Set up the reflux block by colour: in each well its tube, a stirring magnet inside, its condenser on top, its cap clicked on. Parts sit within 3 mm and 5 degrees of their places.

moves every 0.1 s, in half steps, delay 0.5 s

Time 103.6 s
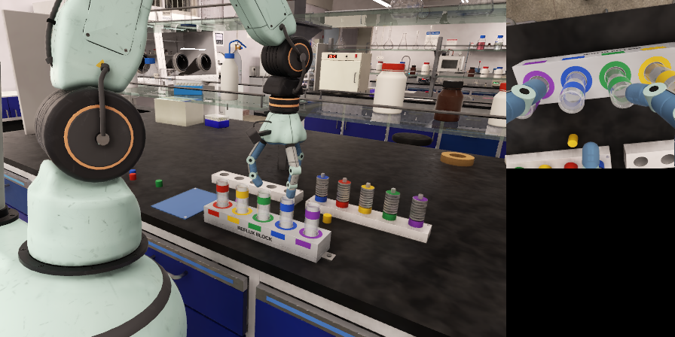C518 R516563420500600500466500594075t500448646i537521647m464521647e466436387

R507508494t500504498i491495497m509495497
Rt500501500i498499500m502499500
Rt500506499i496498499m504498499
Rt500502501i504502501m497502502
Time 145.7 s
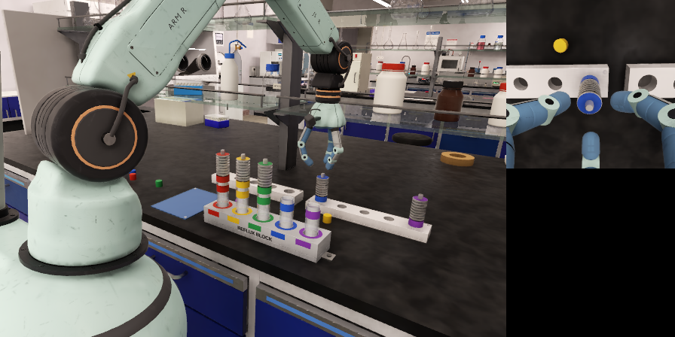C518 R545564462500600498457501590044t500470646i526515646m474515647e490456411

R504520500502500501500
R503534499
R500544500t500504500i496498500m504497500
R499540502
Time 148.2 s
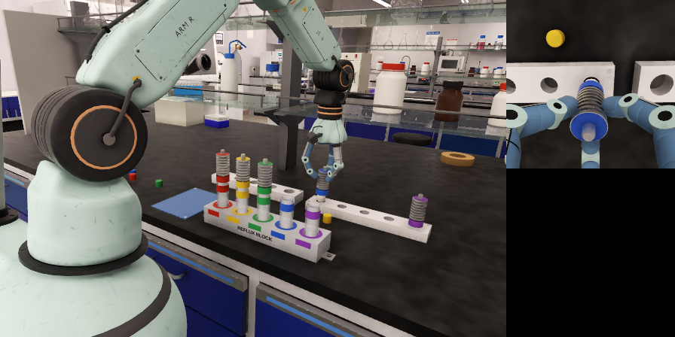C518 R546571463500600500457500590025t500478645i517510645m483510645e492460413

R451470418
R449476417
R450480415
R451486418
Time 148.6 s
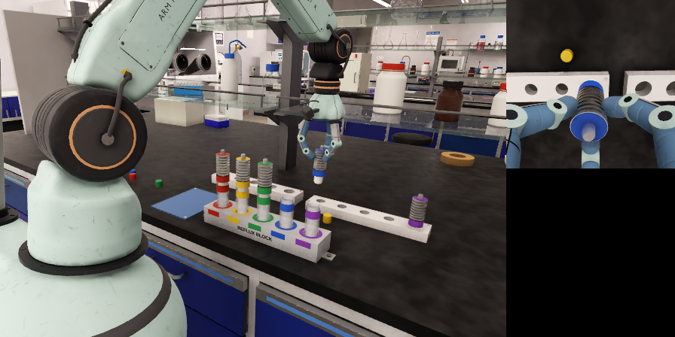C518 R541556453500600501457499590025t500478645i517510645m483510645e483448404

R455494424
R468504446
R482512469
R493510486
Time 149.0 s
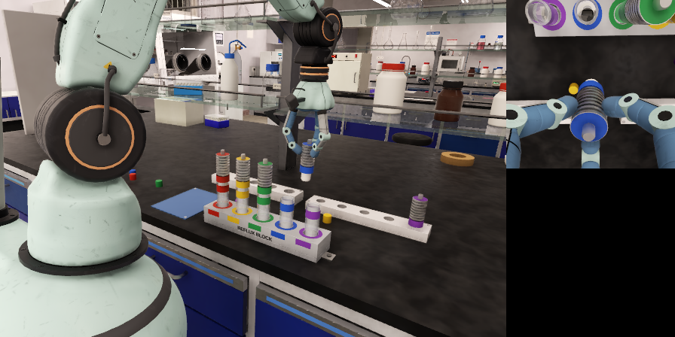C518 R530548435500600501457499590025t500478645i517510645m483510645e470438391

hold
R500500500
hold
R500500500498500499500
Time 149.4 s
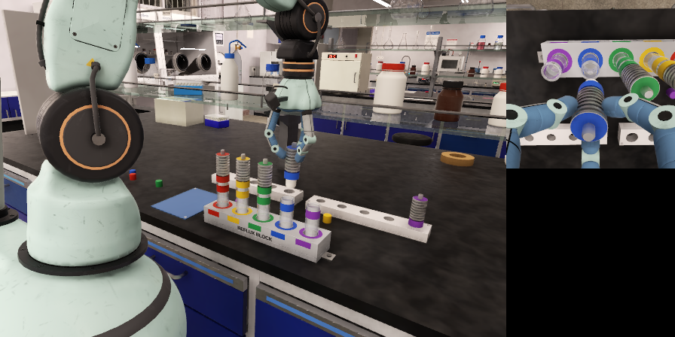C518 R520547420500600501457499590025t500478645i517510645m483510645e459434382

R500508500500500496500
R498516499500500494500
R498520499500500496500
R500524500t500516492i480488488
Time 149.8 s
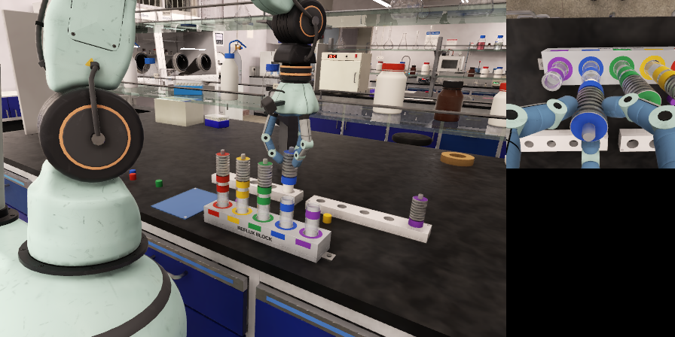C518 R519548418500600500457500590025t500478645i517510645m483510645e459434382

R501526498
R500522500
R501516503
R503512503
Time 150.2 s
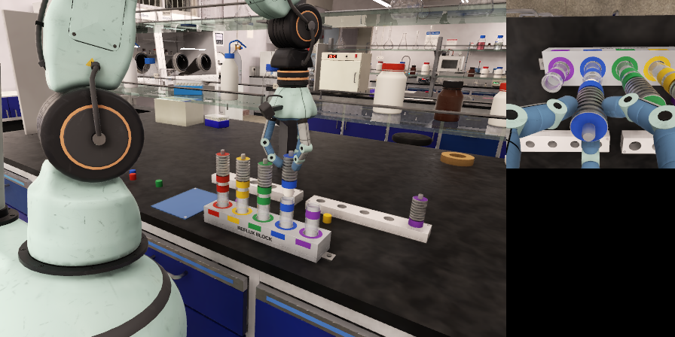C518 R519551418503600500457501590025t500478645i517510645m483510645e459434382

hold
R499500497
hold
hold
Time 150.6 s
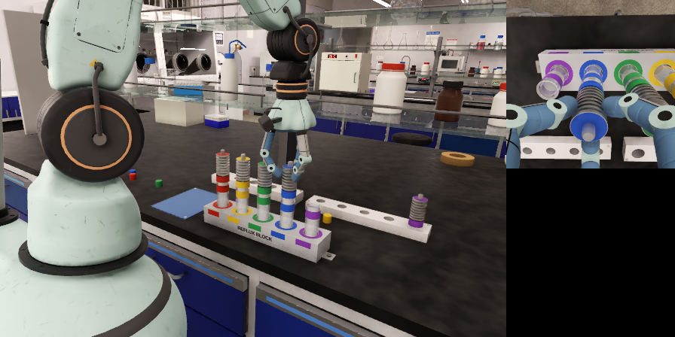C518 R519556418503600500457501590025t500478645i518510645m483510645e462434384

hold
R500502500t500509497i489494495m511493495
Rt500499500i499500500m501500500
Rt500498500i502501500m498501500
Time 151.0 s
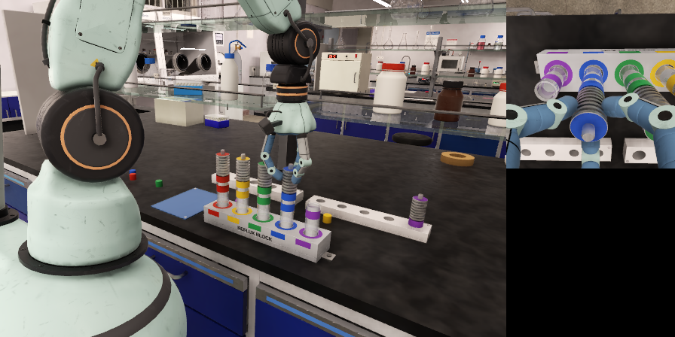C518 R519557418503600500457501590025t500478645i518510645m483510645e463435385

Rt500497500i502501500m498501500
hold
hold
Rt500501500
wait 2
R500484500t500499500i502501500m498501500
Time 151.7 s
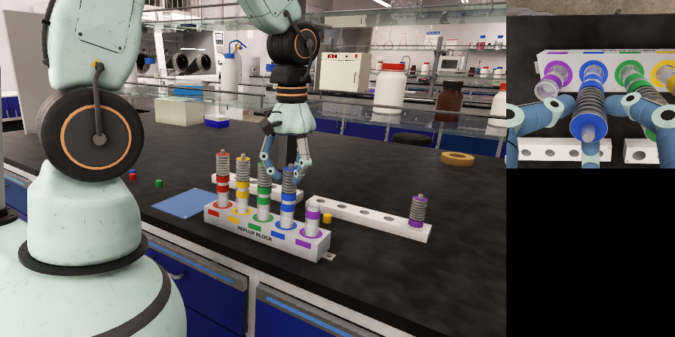C518 R519557418503600500457501590031t500475645i520511645m481511645e463435385

R500466500
R500454500
R508450501t500499500i501501500m498501500
R535456505t500497501i502501501m497502501
R563468510t500497501i503502501m496502501
R587486515t500497501i503502501
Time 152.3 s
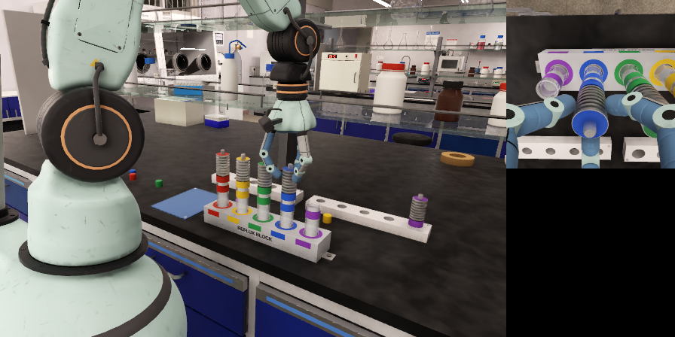C518 R519555418503600500457501590032t500475645i521512645m480512645e462435384

R600502519
R603514518499500502500m499501500
R605518518t500499500
R603522518m499501500
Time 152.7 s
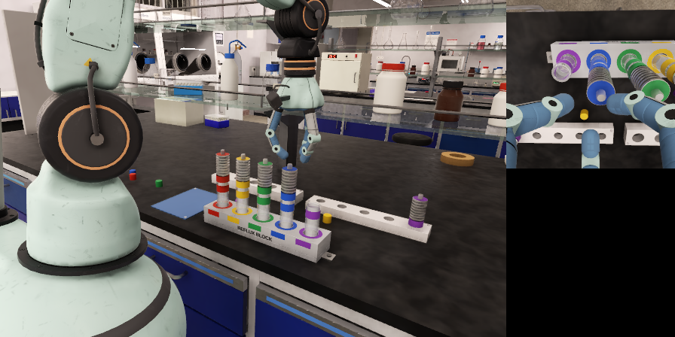C518 R524545419503600500457501590037t500473646i523513645m477513646e459434382

R601524517
R601526517
R600530519502500501500
R601534517
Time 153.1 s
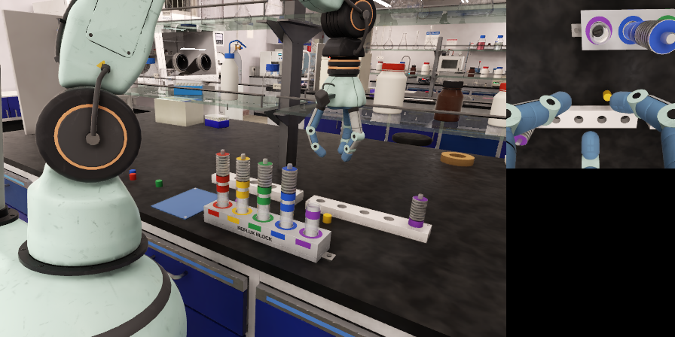C518 R546546422501600500457501590042t500471647i525514646m475514646e474439389

R599536516
R590542517
R582548516
R556546512500500500500
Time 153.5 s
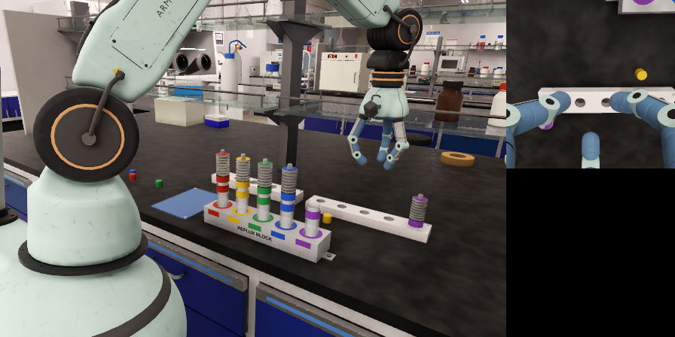C518 R568551426501600499457501590043t500470646i525515646m474515646e492450395

R530538506
R510520502
hold
hold
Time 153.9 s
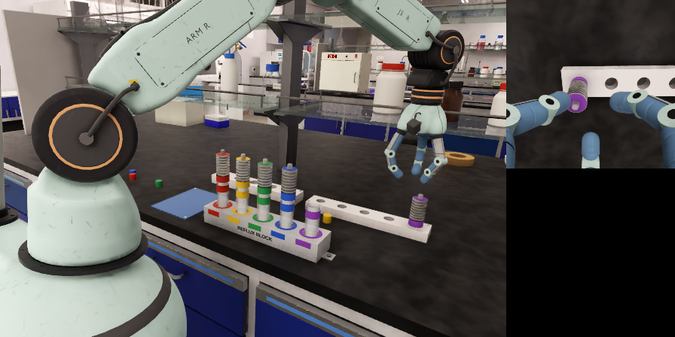C518 R589560429500600500457500590043t500470646i525515646m474515646e510467399

hold
R499510502
R497520503
R497534501
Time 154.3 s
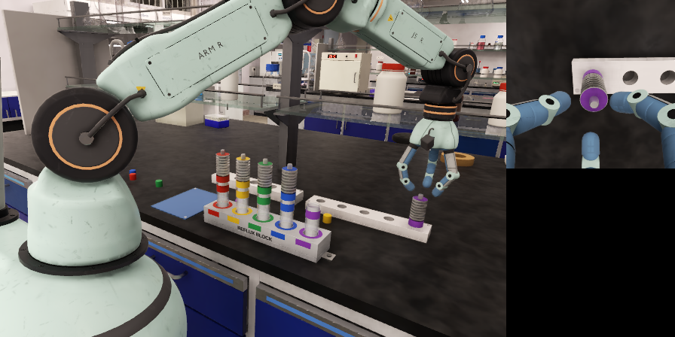C518 R595567430500600500457500590043t500470646i525515646m474515646e518477400

R500542500t500505500i497498500m504498500
R500538500
R500528500
R500514500i498499499
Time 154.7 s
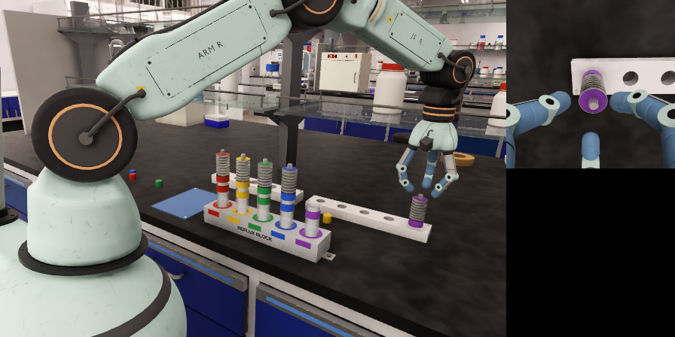C518 R595568430500600500457500590043t500470646i525515646m474515646e518477400

Rt500506498i493496498m507496498
Rt500502500i498499500m502499500
R500500500t500507498i492495498m508495497
Rt500512494i485491492m515491492
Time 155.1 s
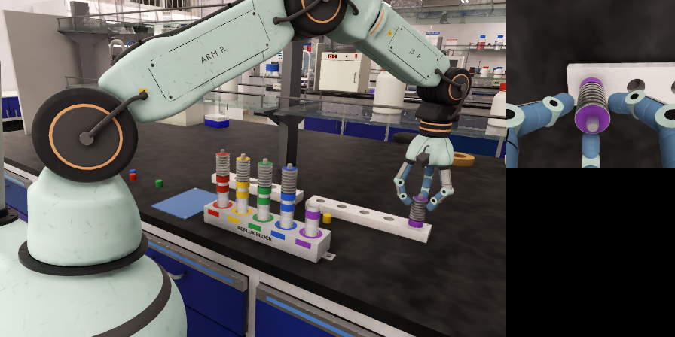C518 R595576430500600500457500590036t500475646i523513646m477514646e519480401

Rt500517492i479488488m521488488
Ri481489489m519489489
Rt500514494i482490490m518490490
hold
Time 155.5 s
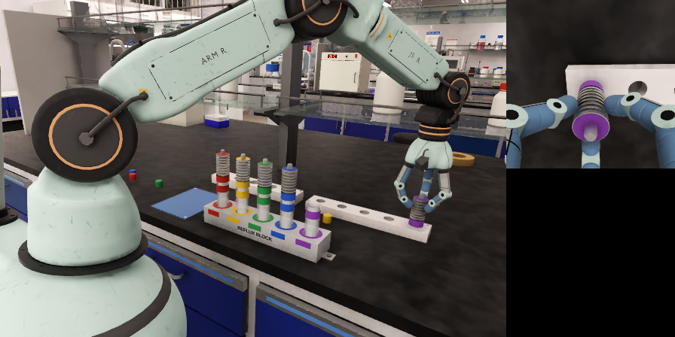C518 R595577430500600500457500590030t500478646i520512646m480512646e520481401

Rt500513494m517490491
Ri483490491
Ri483491491m516491491
R500490500t500512494
R500478500
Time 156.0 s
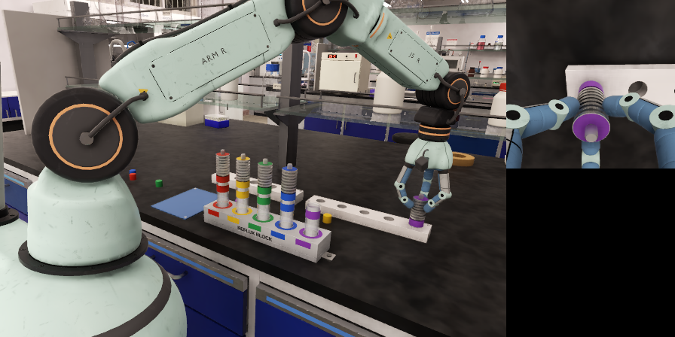C518 R595577430500600500457500590025t500480645i518510645m482511645e520481401

R498460499
R493440497
R473430491t500514493i481489489m518490490
R448428484
R429434478
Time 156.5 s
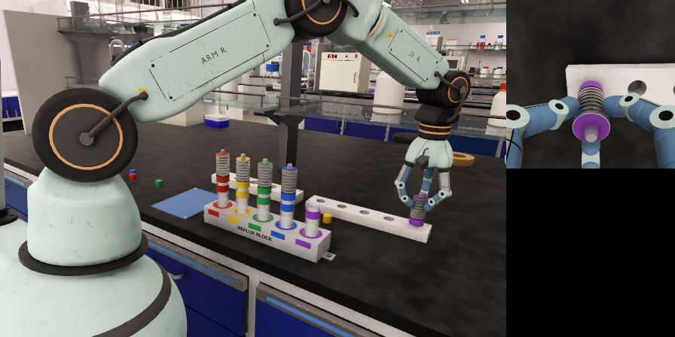C518 R595576430500600500457500590026t500480645i518510645m482511645e519481401

R416448473
R411462471
R409470470
R407476469
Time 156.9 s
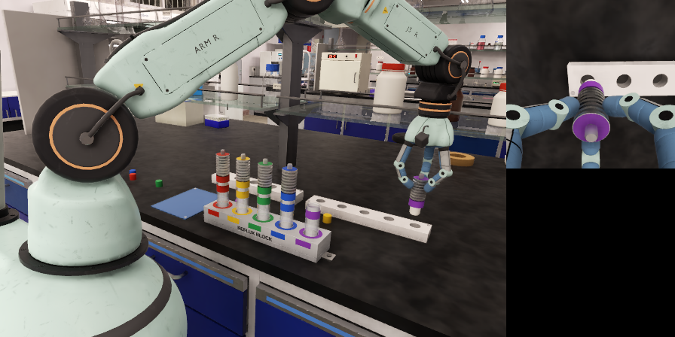C518 R591563429500600500457500590025t500480645i518510645m482511645e515473400

R405478468
R405480468
R407484469
R405488468
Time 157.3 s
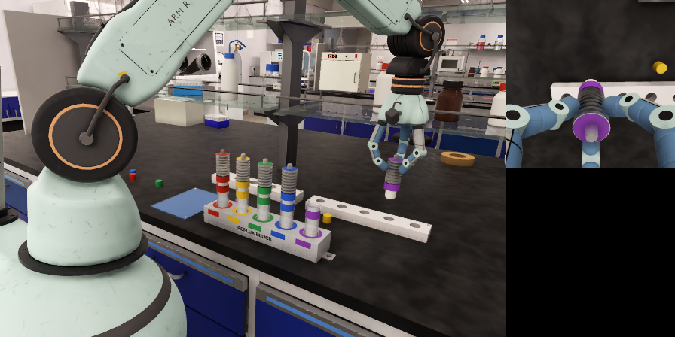C518 R573552423501600500457500590025t500480645i518510645m482511645e500455395

R407494469
R424502476
R450510484
R478512491
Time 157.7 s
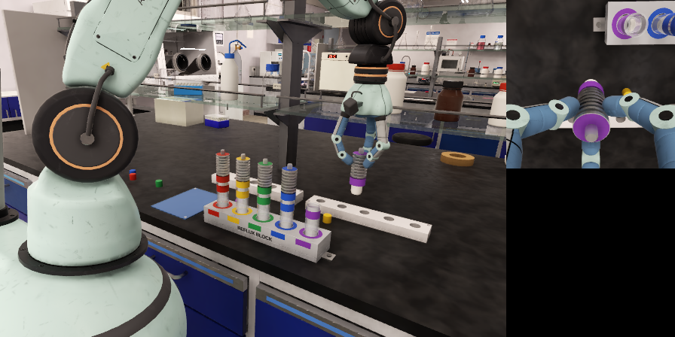C518 R552548416501600500457500590025t500480645i518510645m482511645e483443390

R493506497
hold
hold
hold
